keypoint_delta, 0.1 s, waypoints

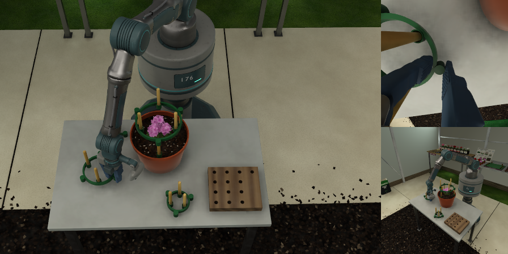R -255 1615 901, 0 100 0, 89 0 -45, 23. Base. Camera 1657, 1 82 58, 100 -2 0

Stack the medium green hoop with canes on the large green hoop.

R503401501521499490479500511 B500499500
